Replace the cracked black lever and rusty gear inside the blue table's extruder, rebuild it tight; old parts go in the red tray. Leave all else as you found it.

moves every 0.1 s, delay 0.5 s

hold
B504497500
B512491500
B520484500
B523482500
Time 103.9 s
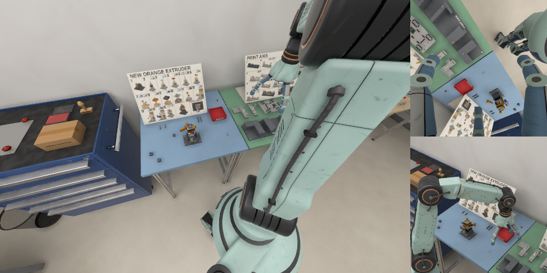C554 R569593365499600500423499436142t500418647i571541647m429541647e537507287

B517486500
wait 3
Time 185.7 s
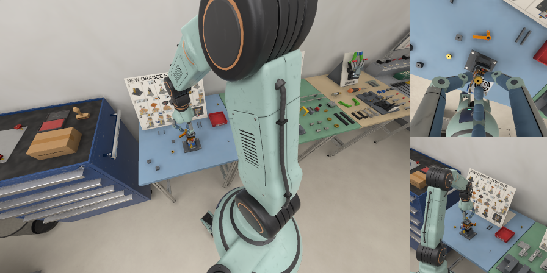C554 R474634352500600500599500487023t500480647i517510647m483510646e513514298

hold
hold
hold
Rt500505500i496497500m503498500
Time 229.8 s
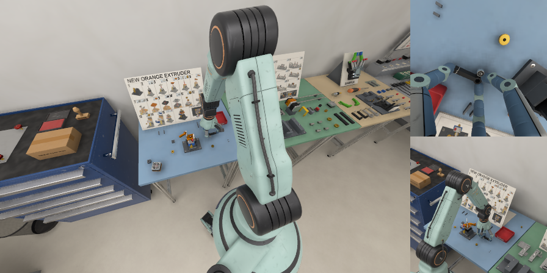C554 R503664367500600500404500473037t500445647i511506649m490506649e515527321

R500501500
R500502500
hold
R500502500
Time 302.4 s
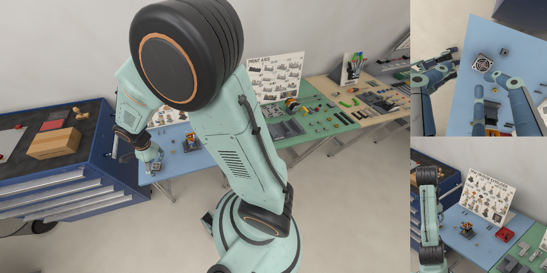C554 R439651311501600500498500600048t500440647i517510647m486509647e492521290

hold
Ri516509500m485508500
hold
Rm484508500
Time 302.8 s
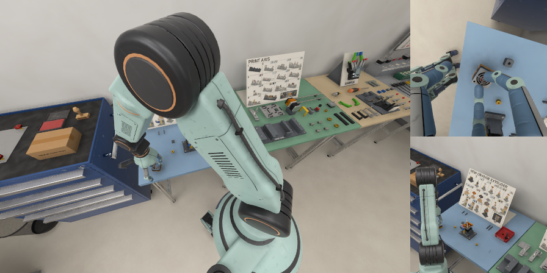C554 R437654311500600500499500600048t500440647i517510647m486509647e488523291

hold
hold
hold
hold
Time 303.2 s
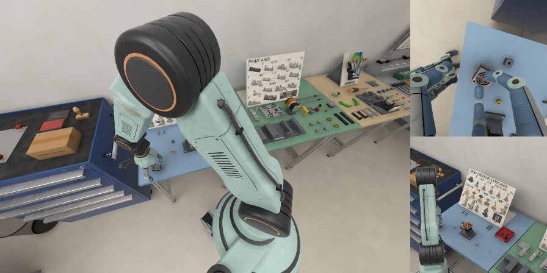C554 R437654311500600500499500600062t500440647i526515647m477514647e488523291

hold
hold
R500508500
R500517500
R500521500
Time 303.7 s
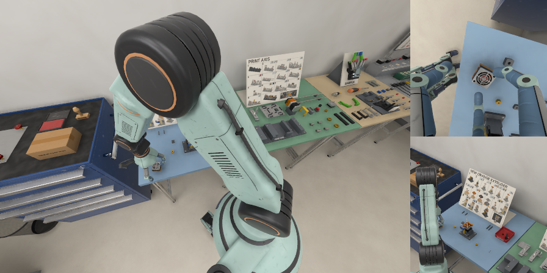C554 R437654311500600500499500600074t500440647i532519647m468518647e488523291

R500519500
R500512500
hold
hold
hold
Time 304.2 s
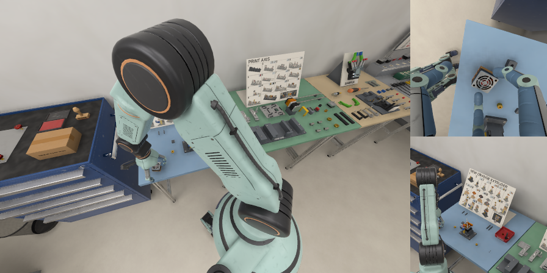C554 R438661311500600500499500600074t500440647i532519647m468518647e485526293

Ri495497501m506497500
hold
Ri495497500m506497500
Ri494496499m506497499
Ri495497499
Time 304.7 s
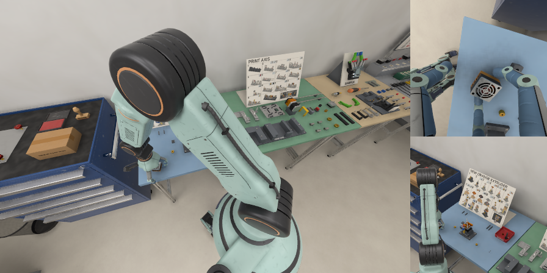C554 R438663311500600500499500600074t500440647i532519647m468518647e483528294

Ri493497499m506496499
Ri492498499m507497499
Ri491499498m508497498
Ri490499497m510498497
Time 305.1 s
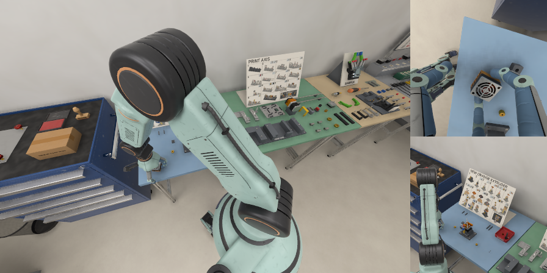C554 R438663311500600500499500600065t500440647i527515647m474515647e483528294

Ri489500497m511500497
Rm511501497
hold
R500499500
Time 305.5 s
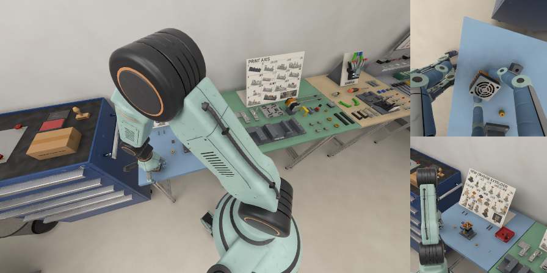C554 R438663311500600500499500600063t500440647i526514648m474513647e483528294

R500497500
R500493500
R500488500
R500485500
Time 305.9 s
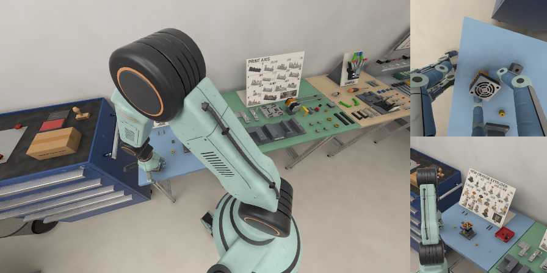C554 R438663311500600500499500600063t500440647i526514647m475514647e483528294

R500490500
hold
hold
R506490505500498500500
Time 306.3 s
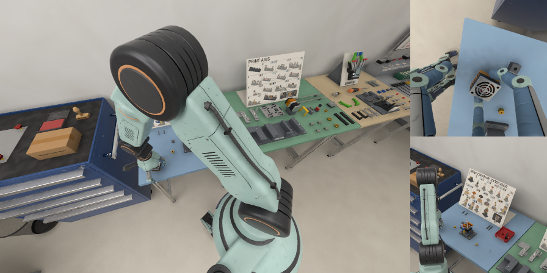C554 R438659311500600500499500600063t500440647i526515647m475514647e485526293

R512480510500497500500
R518472514500496500500
R521468516500496500500
R521466517500495499500
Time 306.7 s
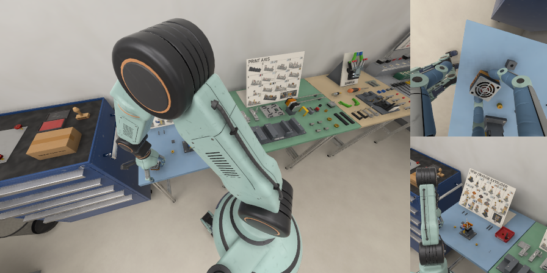C554 R437658311500600500499500600063t500440647i526515647m475514647e486525292

R522467518500495499500
R525470521500495499500
R528474523500495499500
R530481525500495499500
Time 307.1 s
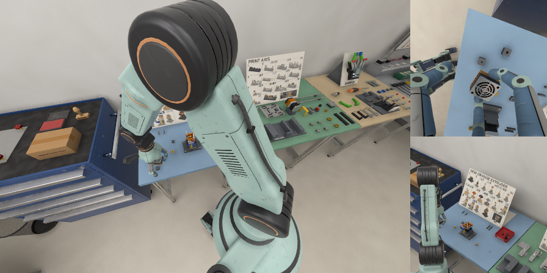C554 R444646316499600500493500600063t500440647i526515647m475514647e497518291

R532487526500495500500
R533494527501495500500
R534498528501495499500
R533499528500495499500
